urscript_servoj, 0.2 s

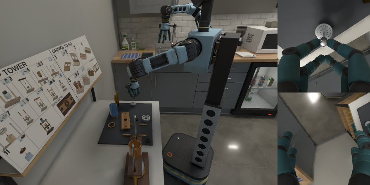R joints 149 43 -121 113 -48 89 147, 379 -162 478, 0 0 -100, 0 100 0, 112, tips 19 -66 131, 19 66 131, -19 66 131, -19 -66 131. L joints 72 46 -100 96 -106 69 46, 459 203 100, 0 0 -100, 99 -14 0, 9, tips 19 12 130, 19 -13 131, -19 -4 131, -19 8 131. Torso joints 781. Base. Camera -142 1022 719, 49 -71 -50, -84 -55 -3
servoj([2.6015, 0.7566, -2.1112, 1.9726, -0.8383, 1.5477, 2.5729]) # right
rq_move(0) # right
set_thumb([0.019, -0.066, 0.131]) # right
set_index([0.019, 0.066, 0.131]) # right
set_middle([-0.019, 0.066, 0.131]) # right
set_ring([-0.019, -0.066, 0.131]) # right
servoj([1.2497, 0.7999, -1.7427, 1.6686, -1.8566, 1.1998, 0.8058]) # left
rq_move(235) # left
set_thumb([0.019, 0.012, 0.130]) # left
set_index([0.019, -0.013, 0.131]) # left
set_middle([-0.019, -0.004, 0.131]) # left
set_ring([-0.019, 0.008, 0.131]) # left
set_torso([0.781])
set_base([0.000, 0.000, 0.0000])

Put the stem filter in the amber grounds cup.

servoj([2.6016, 0.7566, -2.1114, 1.9745, -0.8389, 1.5464, 2.5743]) # right
servoj([1.3294, 0.9569, -1.7385, 1.7773, -1.7963, 1.2471, 0.7325]) # left
rq_move(255) # left
set_thumb([0.019, 0.005, 0.127]) # left
set_index([0.019, -0.001, 0.126]) # left
set_middle([-0.019, 0.007, 0.125]) # left
set_ring([-0.019, -0.003, 0.126]) # left
set_base([0.000, 0.000, -0.0004])
